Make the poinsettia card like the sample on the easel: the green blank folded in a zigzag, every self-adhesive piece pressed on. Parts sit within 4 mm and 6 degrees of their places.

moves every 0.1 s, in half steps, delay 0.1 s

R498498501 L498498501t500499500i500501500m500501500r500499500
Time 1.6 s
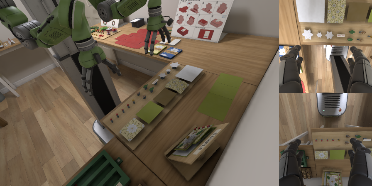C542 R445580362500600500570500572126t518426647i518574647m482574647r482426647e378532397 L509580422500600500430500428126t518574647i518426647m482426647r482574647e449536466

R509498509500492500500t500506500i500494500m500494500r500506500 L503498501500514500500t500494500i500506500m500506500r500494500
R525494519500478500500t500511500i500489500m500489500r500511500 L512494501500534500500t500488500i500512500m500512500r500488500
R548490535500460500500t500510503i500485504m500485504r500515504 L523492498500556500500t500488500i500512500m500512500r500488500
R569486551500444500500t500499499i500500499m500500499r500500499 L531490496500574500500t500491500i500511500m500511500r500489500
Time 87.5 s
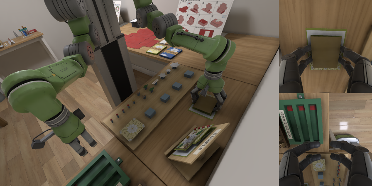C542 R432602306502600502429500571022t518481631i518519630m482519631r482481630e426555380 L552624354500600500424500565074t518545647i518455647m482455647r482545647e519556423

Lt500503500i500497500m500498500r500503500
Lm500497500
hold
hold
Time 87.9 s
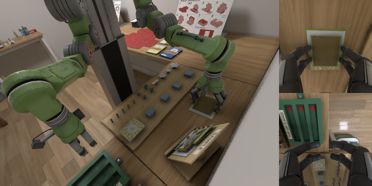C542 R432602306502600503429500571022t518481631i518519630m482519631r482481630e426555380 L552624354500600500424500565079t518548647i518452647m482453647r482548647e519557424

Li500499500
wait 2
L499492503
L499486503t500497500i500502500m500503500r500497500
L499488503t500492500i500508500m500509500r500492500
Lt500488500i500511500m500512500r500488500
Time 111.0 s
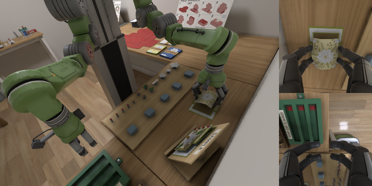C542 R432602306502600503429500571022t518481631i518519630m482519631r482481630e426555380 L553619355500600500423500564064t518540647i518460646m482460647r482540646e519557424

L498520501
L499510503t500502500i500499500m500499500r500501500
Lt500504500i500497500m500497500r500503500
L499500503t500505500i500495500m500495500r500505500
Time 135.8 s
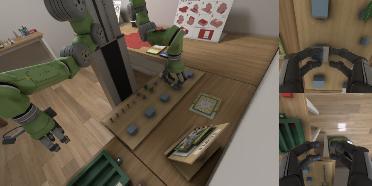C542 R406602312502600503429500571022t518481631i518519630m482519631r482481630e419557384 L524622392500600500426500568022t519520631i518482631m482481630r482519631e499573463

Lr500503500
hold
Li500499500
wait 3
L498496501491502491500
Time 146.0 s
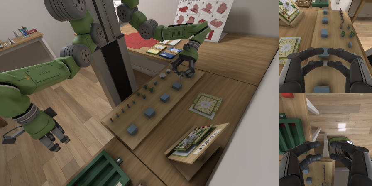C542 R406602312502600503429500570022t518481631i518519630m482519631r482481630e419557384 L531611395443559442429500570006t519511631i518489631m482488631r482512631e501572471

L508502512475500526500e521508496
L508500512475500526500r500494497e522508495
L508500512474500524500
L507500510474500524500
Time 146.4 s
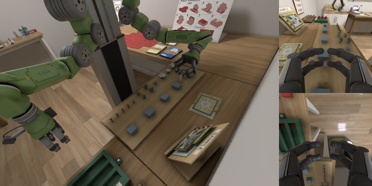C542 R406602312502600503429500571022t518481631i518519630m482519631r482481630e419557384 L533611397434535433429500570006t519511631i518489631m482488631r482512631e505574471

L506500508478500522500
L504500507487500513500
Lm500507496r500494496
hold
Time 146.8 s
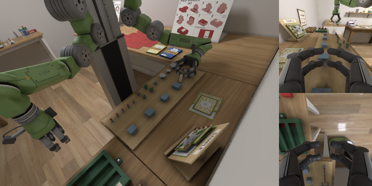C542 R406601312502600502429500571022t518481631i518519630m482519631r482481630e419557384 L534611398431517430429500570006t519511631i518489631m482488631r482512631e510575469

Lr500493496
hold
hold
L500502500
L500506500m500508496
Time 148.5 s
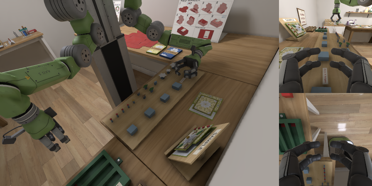C542 R406601312502600502429500571022t518481631i518519630m482519631r482481630e419557384 L534613398431517430429500570024t519520631i518480631m482481630r482519630e510576469

hold
L500500504509500491500
L503502505520500481500
L503502505524498477500
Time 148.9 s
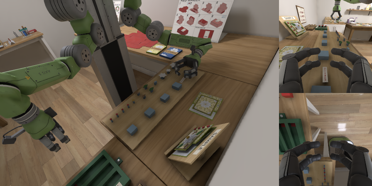C542 R406601312502600503429500571022t518481631i518519630m482519631r482481630e419557384 L534613398432523431429500570024t519520631i518480631m482480630r482520631e510576470

L503502505526498476500
L503502505528500475500
L503502505528500475500
L503502505527498473500
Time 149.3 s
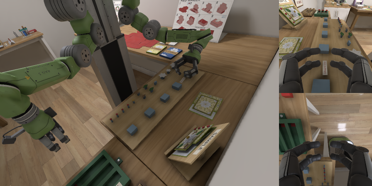C542 R406601312502600502429500571022t518481631i518519630m482519631r482481630e419557384 L535614399439549437428499569024t519520631i518480631m482480630r482520631e505574471

L503502505527498473500
L503502505526498476500
L503504505526498476500
L502506504528500475500
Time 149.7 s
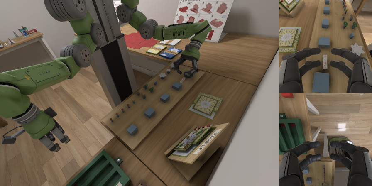C542 R406601312502600503429500571022t518481631i518519630m482519631r482481630e419557384 L536616400451571448427499568024t519520631i518480631m482480630r482520631e501572472

Re500498500 L502504504528500475500e493506499
L499506503528498475500
L499508503528498475500
L498508501526498476500
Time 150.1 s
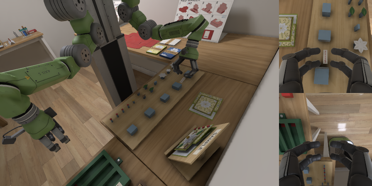C542 R406602312502600503429500571022t518481631i518519630m482519631r482481630e419557384 L537618401467588465426499567024t519520631i518480631m482480630r482520631e499573472

L498508501526500476500
L498510501528500475500
L497510499528498475500
L497512499528498475500
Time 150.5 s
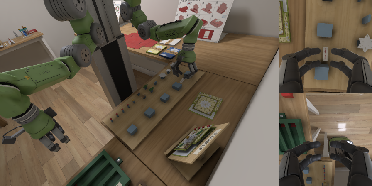C542 R406602312502600503429500571022t518481631i518519630m482519631r482481630e419557384 L537621401485597484425499566024t519520631i518480631m482480630r482520631e499572470

L497512499524498477500
L497514499516500483500
L498516501509500491500
L499512503
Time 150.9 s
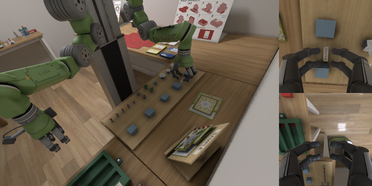C542 R406602312502600503429500571022t518481631i518519630m482519631r482481630e419557384 L538624401499600499425500566024t519520631i518480631m482480630r482520631e499572467

hold
hold
hold
L499500503497500499500t500498500i500501500m500502500r500498500
L500500504495500498500t500497498i500504498m500503498r500496498
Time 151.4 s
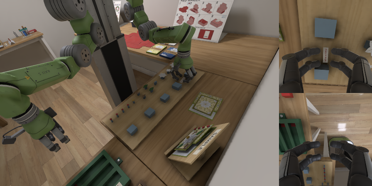C542 R406602312502600503429500571022t518481631i518519630m482519631r482481630e419557384 L537625401500600500425500566024t519520631i518480631m482480630r482520631e499573467

L502500504493500499500t500497500i500502500m500502500r500498500
L502500504493500499500t500499499i500502499r500498499
L502500504493502499500t500498499i500504498m500504499r500496498
L502500504493500499500t500501500i500501500m500500501r500499500
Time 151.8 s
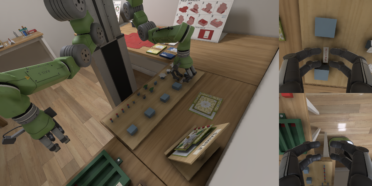C542 R406601312502600503429500571022t518481631i518519630m482519631r482481630e419557384 L538625401501600495425504566019t519517630i518483630m482482630r482517630e498574469

L500504504t500499500i500503499m500503499r500497499
L499508503t500499501i500500502m500500501r500501502
L498510501t500499500i500501500m500502499r500499500
L500510500t500496498i500505498m500506497r500495498
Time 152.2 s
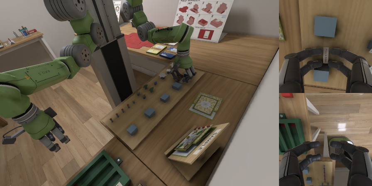C542 R406602312502600503429500571022t518481631i518519630m482519631r482481630e419557384 L538626401501600492425506565015t519516630i518485630m482484630r482515630e497575471

Lt500500501i500499501m500500501r500500501
L503502501t500500501
L503500501m500497502r500503502
L503500501r500503502
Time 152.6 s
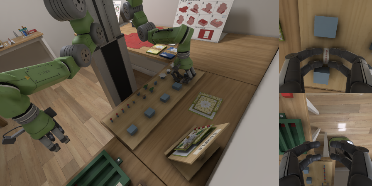C542 R406601312502600503429500571022t518481631i518519630m482519631r482481630e419557384 L538627401501600492425506566014t519515631i518485631m482485630r482514629e497575471

Lr500504502
hold
Lr500503502
hold
Lr500503503
L499502503503502501500
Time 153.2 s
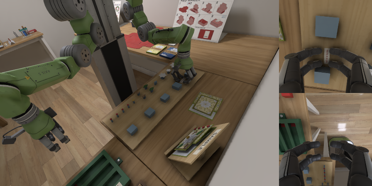C542 R406602312502600503429500571022t518481631i518519630m482519631r482481630e419557384 L539627401501600493425506566016t519516631i518484631m482485631r482515630e497575470

L497502504507502501500
L497502504510500502500
L498502505510500502500r500503502
hold
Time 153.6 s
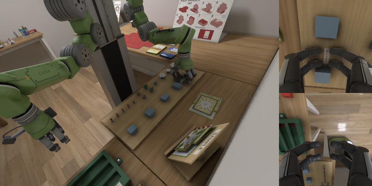C542 R406602312502600503429500571022t518481631i518519630m482519631r482481630e419557384 L538627401500600498425501566015t519516631i518484631m482485631r482515631e498574468

L499502503502500499500r500504502
hold
hold
L499502503
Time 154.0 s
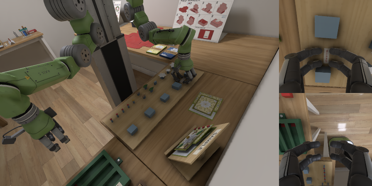C542 R406601312502600502429500571022t518481631i518519630m482519631r482481630e419557384 L538627401501600500425500566015t519516631i518484631m482485631r482516631e499574467

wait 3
L499502503498502501500i500500499r500502502
L498502505t500497500i500503500m500502500r500498501
L498502505500502500500t500498499i500503499m500503499r500497499
Li500503499
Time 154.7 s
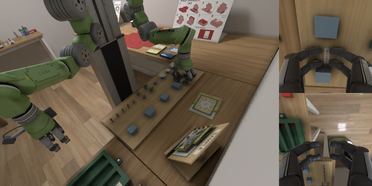C542 R406602312502600503429500571022t518481631i518519630m482519631r482481630e419557384 L538627402500600500426500567014t519515631i518485630m482485630r482516631e499574468

L501500502t500499499i500502499m500503499r500497499
hold
hold
Lt500499500i500501500
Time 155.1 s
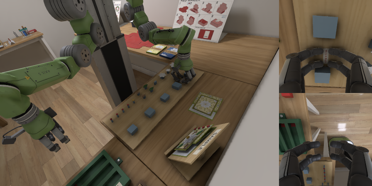C542 R406602312502600503429500571022t518481631i518519630m482519631r482481630e419557384 L538628402500600500426500567010t519513630i518488630m482488630r482513630e499574468

hold
Li500501500
Lt500499500i500501500m500502500r500498500
Lt500499500
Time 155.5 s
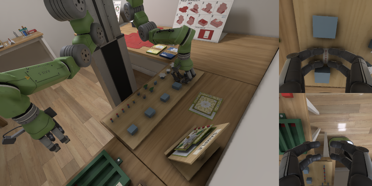C542 R406602312502600503429500571022t518481631i518519630m482519631r482481630e419557384 L538628402500600500426500568008t519513630i518488630m482488630r482513630e499574468

L499496503i500501500r500498499
L499494503
L499494503m500501499r500499499
L499494503i500499500
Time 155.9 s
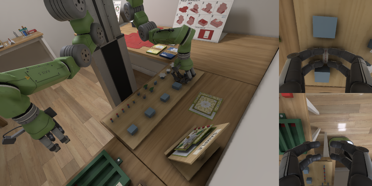C542 R406602312502600503429500571022t518481631i518519630m482519631r482481630e419557384 L538627402500600500426500568007t519512630i518489629m482488631r482512630e499574468

L499494503
hold
L501498502i500499501
L501498502t500501500m500501500r500500501
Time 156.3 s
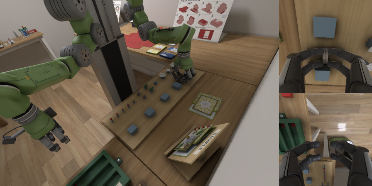C542 R406602312502600503429500571022t518481631i518519630m482519631r482481630e419557384 L538626402500600500426500568007t519512630i518488630m482488630r482512630e499573468

hold
hold
L499496503t500500501i500499500m500499500
hold
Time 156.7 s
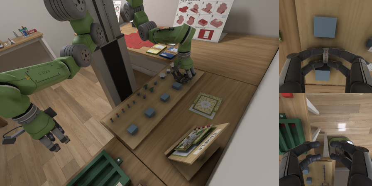C542 R406602312502600503429500571022t518481631i518519630m482519631r482481630e419557384 L538626402500600500426500568009t519513630i518488630m482488630r482513631e499573468

L499496503
L499496503
hold
hold
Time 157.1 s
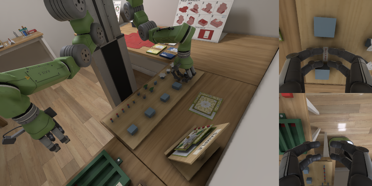C542 R406602312502600503429500571022t518481631i518519630m482519631r482481630e419557384 L538625402500600500426500567009t519513631i518487630m482487630r482513631e499573468

L496496497491500509500t500501499i500499500m500499500r500501499
L492494493481500516500t500504499i500496500m500496500r500504499
L492496493477500521500t500504500r500504500
L490496494477500521500
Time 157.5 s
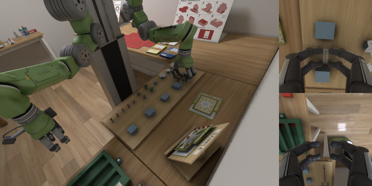C542 R406602312502600503429500570022t518481631i518519630m482519631r482481630e419557384 L537624400493599491426500568013t519515630i518485630m482485630r482514630e499573469

L493498495483500515500i500499500m500499500
L496504497491500509500
L497508499496500504500
L498508501
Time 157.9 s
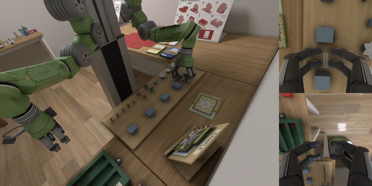C542 R406601312502600503429500571022t518481631i518519630m482519631r482481630e419557384 L535625399483597481426500568017t519517631i518483630m482483630r482516631e498574470

hold
hold
L499500503t500496500i500503500m500503500r500497500
Lt500494500i500505500m500505500r500495500
Lr500495500
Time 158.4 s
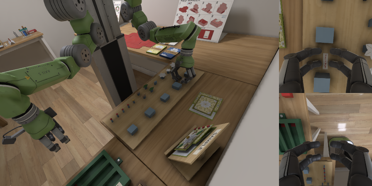C542 R406602312502600503429500571022t518481631i518519630m482519631r482481630e419557384 L535626399482597481426500567016t519516631i518484630m482484630r482516631e498574470

Lt500499499i500502499m500502499r500498499
Lt500499499i500502499m500502499r500498499
Li500502499m500502499r500497498
hold
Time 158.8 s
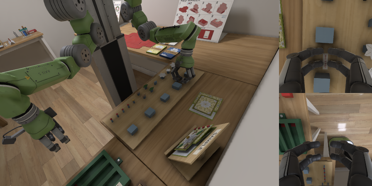C542 R406602312502600503429500571022t518481631i518519630m482519631r482481630e419557384 L535626399482597481426500567008t519512630i518488630m482488630r482512630e498574470

hold
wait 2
L501500502
L503498501
hold
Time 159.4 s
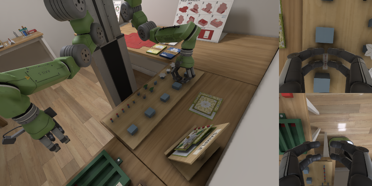C542 R406602312502600503429500571022t518481631i518519630m482519631r482481630e419557384 L535626399482597481426500567005t519511630i518490629m482488630r482512630e498574470

L500496500
L500494500r500498499
L499492503
L499492503
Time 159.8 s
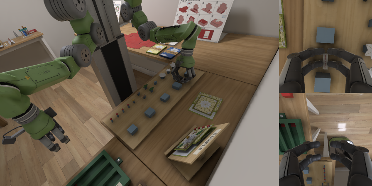C542 R406602312502600503429500571022t518481631i518519630m482519631r482481630e419557384 L535625398482597481426500567005t519511630i518490629m482488630r482512630e499574470

L499492503
hold
hold
L501498502
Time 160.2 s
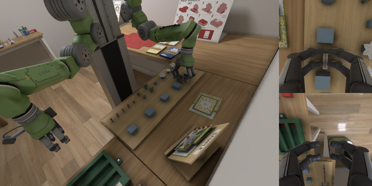C542 R406602312502600503429500571022t518481631i518519630m482519631r482481630e419557384 L535624398482597481426500567005t519511630i518490629m482488630r482512630e498573470

hold
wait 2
L499480503
L502462499500506500500
L506462490500532500500
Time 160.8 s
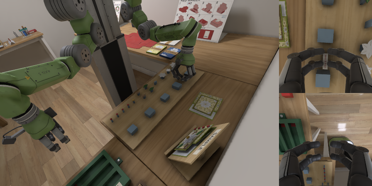C542 R406602312502600503429500571022t518481631i518519630m482519631r482481630e419557384 L535621398482597481426500568005t519511630i518490629m482488630r482512630e499573470

L512474478500560500500
L517488471500578500500
L520498468500584500500
L519500466500586500500
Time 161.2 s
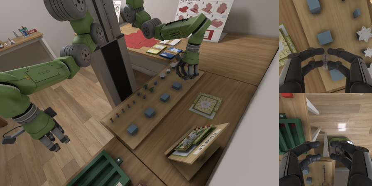C542 R406601312502600502429500571022t518481631i518519630m482519631r482481630e419557384 L538617393476597491465500593005t519511630i518490629m482488630r482512630e505569461

L517498467500586500500
L515498468499586498500
L515500468499588498500
L516500470499586498500
